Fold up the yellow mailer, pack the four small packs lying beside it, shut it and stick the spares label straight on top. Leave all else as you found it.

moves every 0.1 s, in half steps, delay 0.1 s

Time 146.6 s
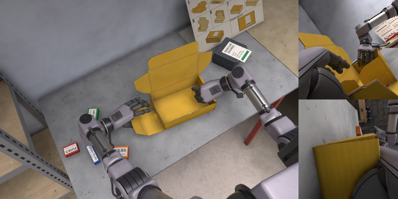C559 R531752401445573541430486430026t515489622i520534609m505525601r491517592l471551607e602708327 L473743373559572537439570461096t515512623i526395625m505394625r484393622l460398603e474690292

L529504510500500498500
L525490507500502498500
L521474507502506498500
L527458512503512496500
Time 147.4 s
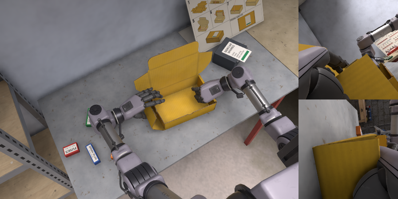C559 R531752401445573541430486430026t515488622i520534609m505525601r491517592l471551607e602708327 L485731378569564535443577471096t515515622i526395625m505394625r484393622l460398603e478692294

L537484511514500472500t501496501
L520494503508500483500t500495501
L506498499
hold
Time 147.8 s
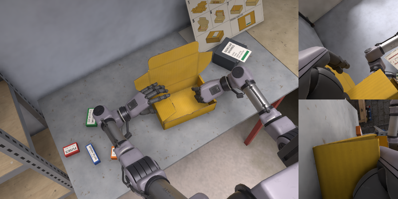C559 R531752401445573541430486430026t515488622i520534609m505525601r491517592l471551607e602708327 L491728381578549540456587478096t515513622i526395625m505394625r484393622l460398603e480690299

Lt500497501
Lt500495501m500512500r501508501l502510505
Li499510503m500518501r502518503l503512505
Li498518504m500516501r502518502l503515506
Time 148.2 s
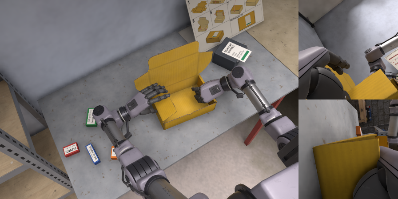C559 R531752401445573541430486430026t515488622i520534609m505525601r491517592l471551607e602708327 L491728381578549540456587478095t515511622i526397625m505405626r485402623l462406607e480690299

Li498518503m500513501r502518501l503515504
Li498519502m500513501r502518499l503515503
Li498519500m500513500r502518498l503515502
Lt501497500i498518499m500513500r501516498l503515500
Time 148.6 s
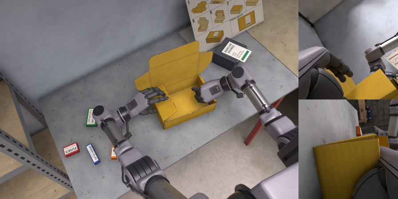C559 R531752401445573541430485430026t515488622i520534609m505525601r491517592l471551607e602708327 L491728381578549540456587478073t515510623i523423629m505422627r487426623l466425612e480690299

Li498518498m500513499r501514498l503515499
Li498518496m500513498r501513497l503512499
Li499514496m500513498r501513497l502510498
Li499508497m500513497r501510497l501507498
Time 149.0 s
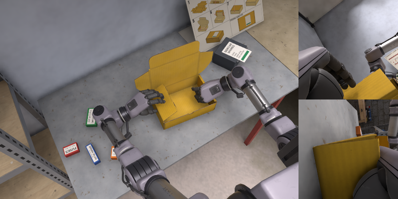C559 R531752401445573541430485430026t515488622i520534609m505525601r491517592l471551607e602708327 L491728381578549540456587478052t515509623i521446625m505439625r488444620l470442611e480690299

Li500504498m500511497
Lm500507497l501504498
L504504499495500505500i500502499l500502499
L510508501489500519500l500502499
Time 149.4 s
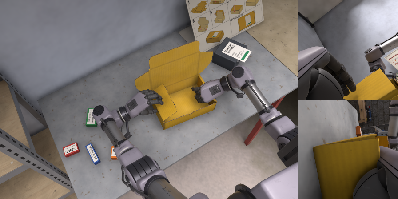C559 R531752401445573541430485430026t515488622i520534609m505525601r491517592l471551607e602708327 L491728381578549539456587478045t515509623i521450623m505449622r489450618l471447608e480690299

L516508504484500530500l500501499
L519508507483500534500
L519510507483500534500
L519512507483500536500
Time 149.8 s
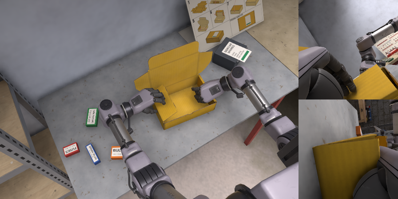C559 R531752401445573541430486430027t515488622i520534609m505525601r491517592l471551607e602708327 L494730382565568533439573470044t515509623i521451623m505450622r489450618l471449607e484695295

L519512507481500534500i500499500
L521512507481498534500
L521514507483498536500i500498500
L521518507483500536500
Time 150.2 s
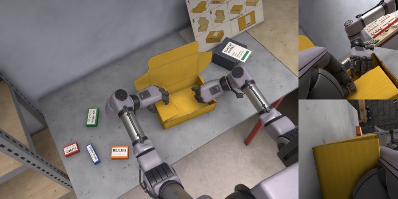C559 R531752401445573541430486431027t515488622i520534609m505525601r491517592l471551607e602708327 L496733384543588522422548460045t515510623i521450622m505450622r489450618l471449607e495699297

L519522507481502534500
L518526504481500534500i500500501
L516534502484504532500
L510542499486510530500
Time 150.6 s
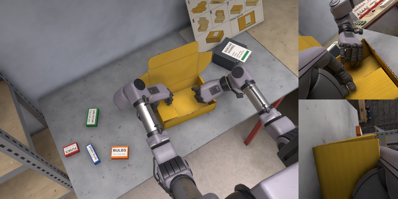C559 R531752401445573541430486431027t515488622i520534609m505525601r491517592l471551607e602708327 L498737385522597512414525456046t516511623i521449623m505450621r489450618l471449607e503698301

L501544496492512527500
L489540494505508523500
L481532493517504521500
R497524490 L479522491528502520500i500501499m500500501
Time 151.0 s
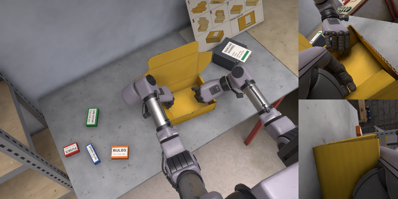C559 R531752402445573541430486431027t515488622i520534609m505525601r491517592l471551607e602708327 L496745385503599512408507462043t516508623i521450623m505450621r489450618l471449607e510698303

L485512490534500519500
L489506490537500513500m500500501
L491504493537502509500i500504498m500501500
L491502495537504507500i500506497
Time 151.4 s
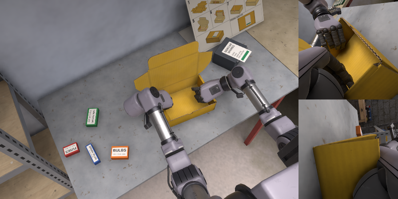C559 R531752402445573541430486430027t514488622i520534609m505525601r491517592l471551607e602708327 L493746385494593536407508464043t516508623i521448623m505450623r489450618l471449607e513704293

L493504495539506507500i499508497
L493506495540506505500i499506498m500500499
L491510495538506505500
L491512493536508505500i500503499
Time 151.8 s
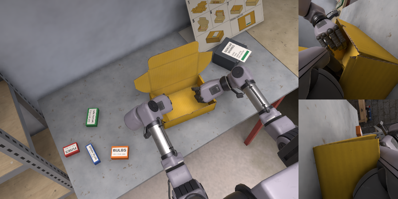C559 R531752402445573541430486431027t514488622i520534609m505525601r491517592l471551607e602708327 L492746386492579560405513470042t516507623i521451622m505450622r489450618l471449607e513708283

L491518493530508502500i500503499
L493526491518508498500i500502500
L493528493506506497500i500501500
L495522493i500503499
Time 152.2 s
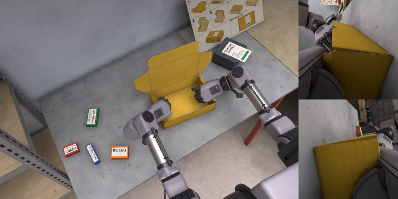C559 R531752402445573541429486431027t514488622i520534609m505525601r491517592l471551607e602708327 L492749386495569572404517478043t516507623i521448624m505450622r489450618l471449607e509709279

Li500503498
hold
Li500505498
Li499507497m500508495r501508495
L497508492i499509496
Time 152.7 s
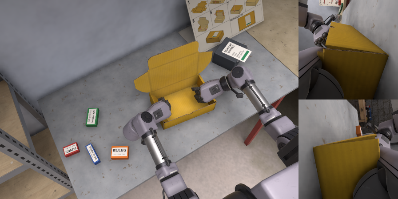C559 R531752402445573541429486431027t514488622i520534609m505525601r491517592l471551607e602708327 L492749386496570571404517477043t516507623i521448624m505451621r489452617l471449607e509709279

Lm500508494r501508495
Lm500508494r501508494
Lm500508494
Lm500508494r501507494
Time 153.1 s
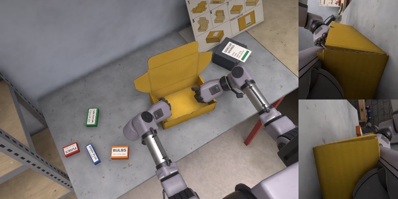C559 R531752402445573541429486431027t514488622i520534609m505525601r491517592l471551607e602708327 L492750386496570571404517478040t516507623i521451622m505455618r490459612l471449607e509709279

Li499506497r501507494
Li499507496
hold
hold
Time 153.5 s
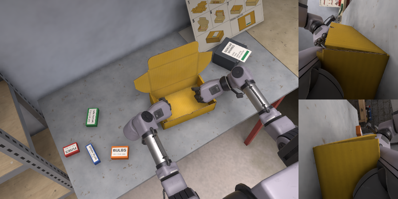C559 R531752402445573541430486431026t514488622i520534609m505525601r491517592l471551607e602708326 L493750386496570571404517478038t516507623i520453621m505456617r490461611l471449607e509709279

hold
Li500503498m500506495r500507494
Li500504497m500507494
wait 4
Li500503498
hold
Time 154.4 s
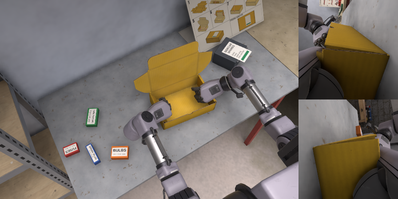C559 R531752402445573541430486430026t514488622i520534609m505525601r491517592l471551607e602708327 L493750386496570571404517478037t516507623i520454620m505457616r490461610l471449607e509709279

hold
Li500506497m500507494
Li500506496
hold
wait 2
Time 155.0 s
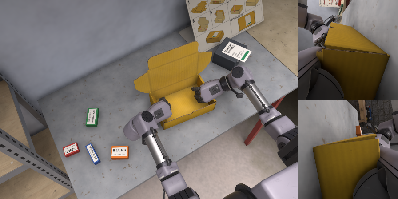C559 R531752402445573541430486430026t514488622i520534609m505525601r491517592l471551607e602708327 L493750386496570571404517478036t516507623i520455619m505458615r490462610l471449607e509709279

Li500504498
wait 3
L485506488
L480504487
hold
hold
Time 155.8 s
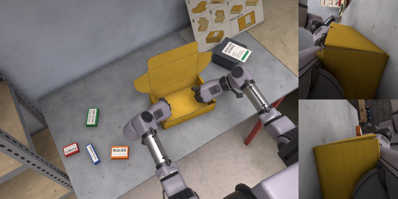C559 R530752401445573541430485431026t514489622i520534609m505525601r491518593l471551607e601708327 L492750386496570571404517478036t516507623i520455619m505458615r490462610l471449607e509709279

hold
R505526491 L489504490
hold
hold
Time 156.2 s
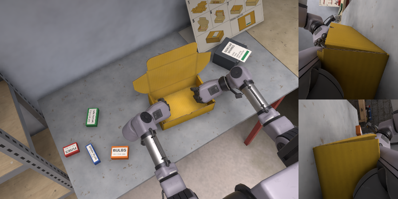C559 R530752401445573541429486431026t514489622i520534609m505525601r491518593l471551607e601708327 L491750385496570571404517478036t516507623i520455619m505458615r490462610l471449607e509709279

Li500506495m500507493r500506493
Lm500508491r501508492
Lm500508492
Li500504498m500507494
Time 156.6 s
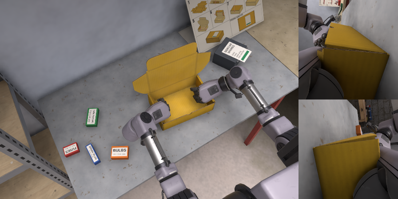C559 R530752401445573541429486431025t514490622i520534609m505525601r491518594l471551607e601708326 L491750385496570571404517478034t516507623i520457617m505460613r490463608l471449607e509709279

hold
hold
Li500503498
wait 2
Lt502480501i500505495m500507492r500506492
Lt504467502m500508491r501508491
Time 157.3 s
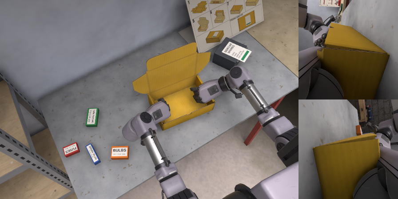C559 R530752401445573541429486431025t514490622i520534609m505525601r491518594l471551607e601708326 L491750385496570571404517478032t516507623i520458616m505460613r490464608l471449607e509709279

Lt503474502
Lt503480501i500504497m500507493
Lt503478500
Lt503474499i500504498
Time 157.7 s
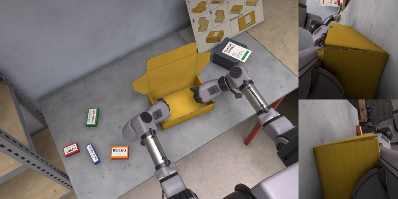C559 R530752401445573541429486431025t514490622i520534609m505525601r491518594l471551607e601708326 L491750385495570571404516477018t518492626i520459615m505460612r490463607l471449607e509709279

hold
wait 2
Lt500499500i500505495m500504494r500503495
Lt499505498i500507494m500509491r501509490
Lr501509491
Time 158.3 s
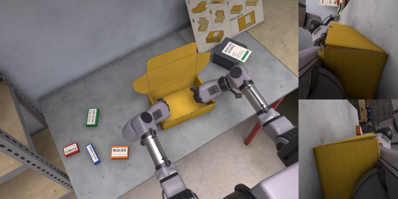C559 R530752401445573541429486431025t514490622i520534609m505525601r491518594l471551607e601708326 L491750385495570571404516477019t518493626i520459614m505460611r490463606l471449607e509709279

Lt499501499i500506496m500508493r501508493
Lt500498499m500506493
Li500504496m500506493r500506493
Lt500496500
hold
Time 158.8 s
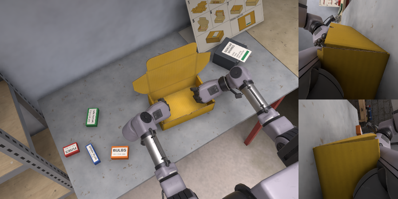C559 R530752401445573541429486431025t514490622i520534609m505525601r491518594l471551607e601708326 L491750385496570571404517478019t517495625i520461612m505462609r490465605l471449607e509709279

hold
L491506491
L491510491
L491512491
L491514491
L491516491
